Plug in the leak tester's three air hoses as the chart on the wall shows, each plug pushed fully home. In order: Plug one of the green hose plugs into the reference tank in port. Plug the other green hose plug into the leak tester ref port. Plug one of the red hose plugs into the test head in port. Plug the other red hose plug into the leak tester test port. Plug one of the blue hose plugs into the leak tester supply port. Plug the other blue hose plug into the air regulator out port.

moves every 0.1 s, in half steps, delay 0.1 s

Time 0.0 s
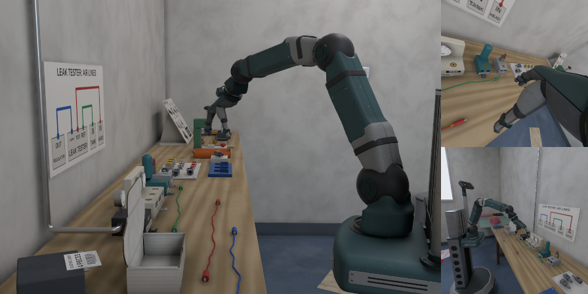C509 R496549629500600500441500581096t515488623i521606624m504606625e569487537

hold
R500496500
R500484500e500484500
R500468500e500466500
R500454500e500456500
R500448500e500456500
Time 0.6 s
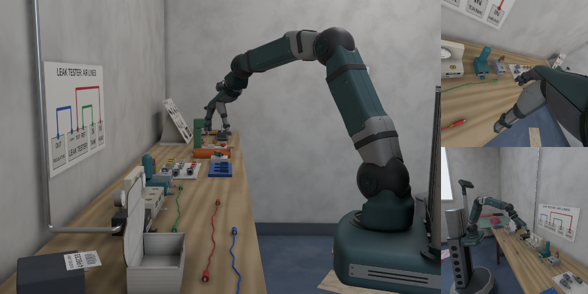C509 R496544629500600500441500581096t515488623i521606624m504606625e569484537

R500450500e500458500
R500458500e500460500
R500460500e500460500
R500460500e500460500
R500462500e500460500
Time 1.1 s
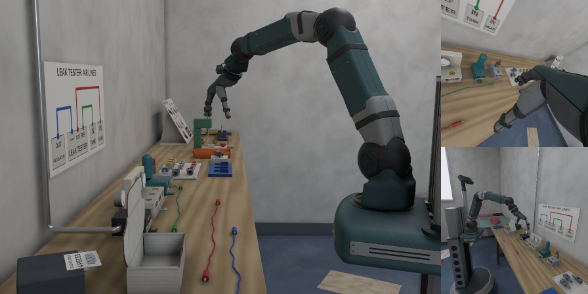C509 R496531629500600500441500581096t515488623i521606624m504606625e569472537

R500464500e500460500
R500470500e500460500
R500484500e499472502
hold
hold
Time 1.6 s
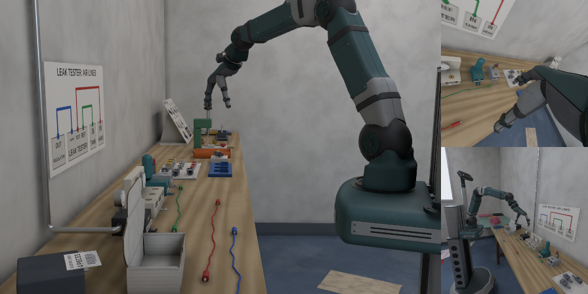C509 R496524629500600500441500581096t515488623i521606624m504606625e569462537

hold
hold
hold
B500500502
B500500506
B501500512
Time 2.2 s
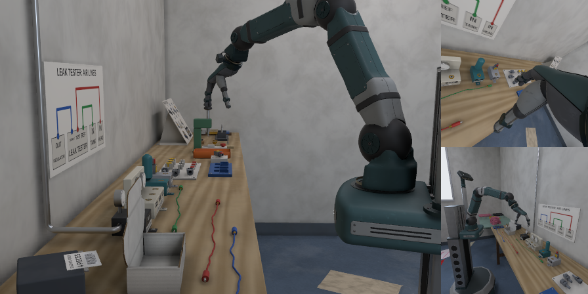C509 R496524629500600500441500581096t515488623i521606624m504606625e569462537

B501500519
R500500500 B501500525
R501500498 B501500530
B502500535
R498500499 B502500540
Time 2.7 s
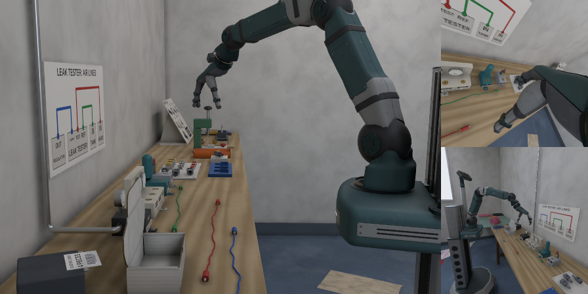C509 R486524620500600500435500576096t515488623i521606624m504606625e566462534

B502500545
B502500549
R500498500 B503500554
B503500559
R498500499 B503500563
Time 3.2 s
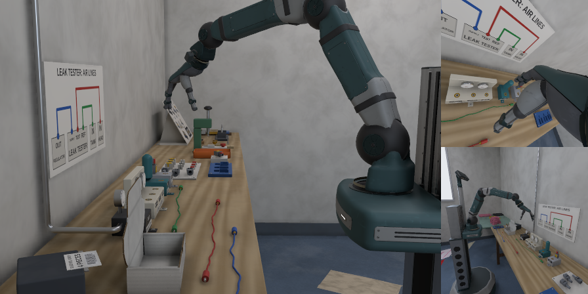C509 R465524597500600499422500563096t515488623i521606624m504606625e559462527

B503500567
B504500570
B504500574
B504500576
R501500498 B503500578
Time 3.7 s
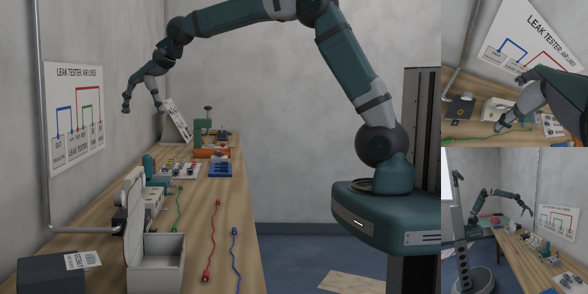C509 R443524557500600499409500541096t515488623i521606624m504606625e552462514

B504500580
B504500583
B504500584
B504500585
B504500585
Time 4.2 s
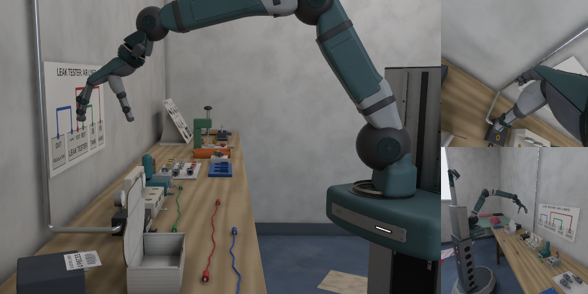C509 R432524500500600499400500508096t515488623i521606624m504606625e549462494

B504500586
B504500585
R501498498 B505500584
B505500583
B504500582
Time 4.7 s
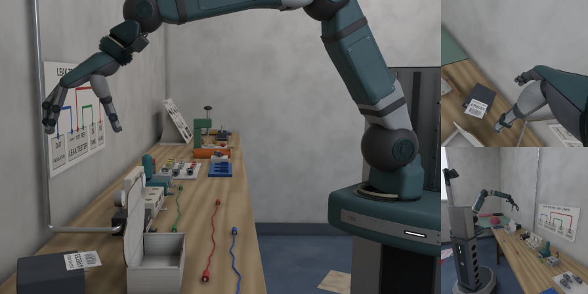C509 R438524450500600499402500479096t515488623i521606624m504606625e551462480

B503500580
B504500577
R500500500 B504500575
B504500572
B503500568
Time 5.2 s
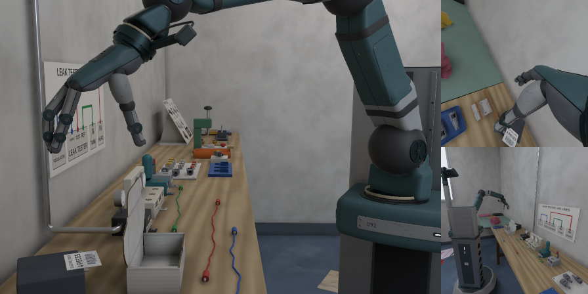C509 R459524402500600499413500450096t515488623i521606624m504606625e558462464

B503500564
R500500500 B503500560
B503500557
R500500500 B503500552
B503500547
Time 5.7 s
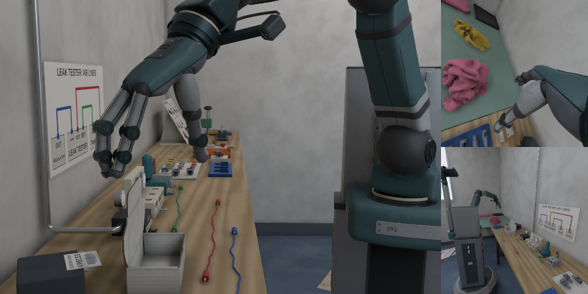C509 R488524368501600500429500430096t515488623i521606624m504606625e568462453

B502500541
R500500500 B502500537
R499500502 B502500531
B502500526
B501500520
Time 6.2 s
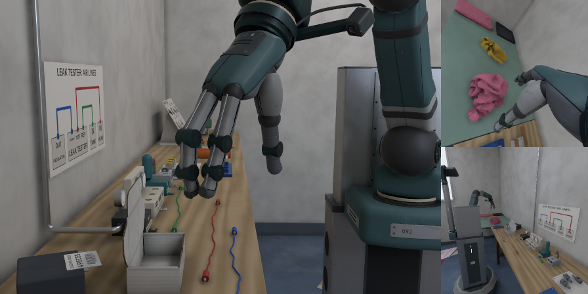C509 R505524353500600500439500421096t515488623i521606624m504606625e573462449

B500500514
R499498502 B500500508
hold
B497500500
B492500499
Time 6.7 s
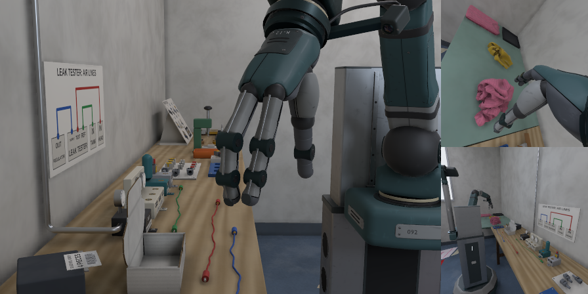C509 R512524349500600500443500418096t515488623i521606624m504606625e575462448

B485500499
B479500498
B474500497
B469500496
R500500500 B464500496
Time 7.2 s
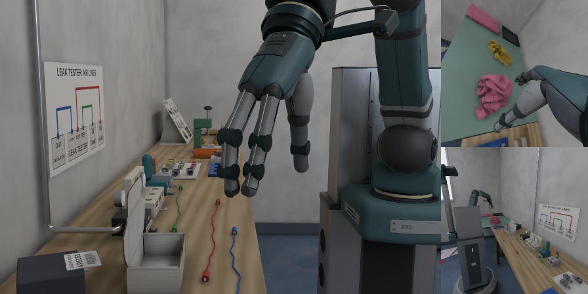C509 R512524358500600500443500418096t515488623i521606624m504606625e575462457

B459500497
B454500497
B449500497
B446500496
B442500496
